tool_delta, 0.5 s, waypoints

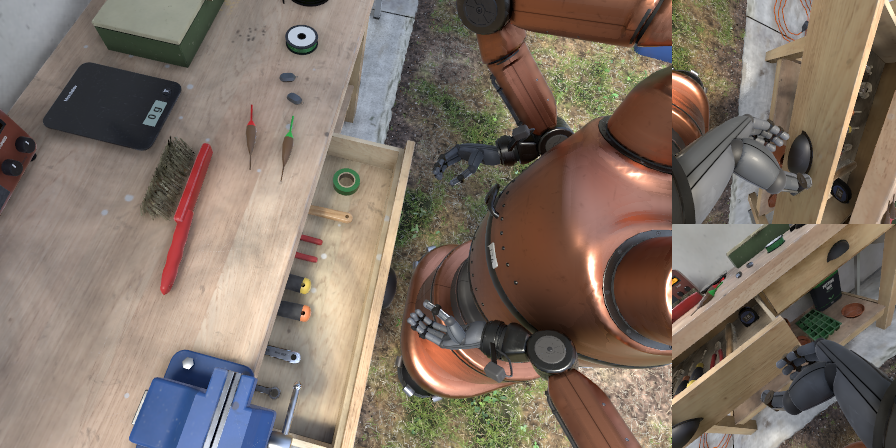R 266 724 435, -69 31 -65, -53 38 75, 34, tips 13 16 104, 18 63 106, 3 63 105, -10 64 102. L 189 728 144, -79 -2 62, 21 -95 23, 54, tips 12 -6 104, 18 -72 106, 3 -73 105, -10 -73 102. Camera 813, 4 91 40, 100 -4 0

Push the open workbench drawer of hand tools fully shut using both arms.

R467542515492495495501t500500500i500501500m500500500r500500500 L463476536499498484499t500500500i500500500m500500500r500500500
